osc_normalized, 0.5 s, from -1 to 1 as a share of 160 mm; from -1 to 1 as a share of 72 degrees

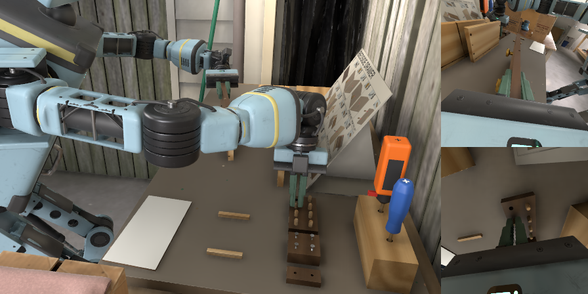R 623 -375 57, -9 -24 -97, 93 -38 1, 6. L 567 125 138, -13 -96 -25, -99 14 1, 15. Base. Camera 315 -1011 551, 18 87 -46, 98 -21 0

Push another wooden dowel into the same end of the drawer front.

[-0.078, 0.169, 0.213, 0.164, -0.044, 0.021, 1.00, 0.000, 0.000, 0.000, 0.000, 0.000, 0.000, 0.99, 0.000, 0.000, 0.000]
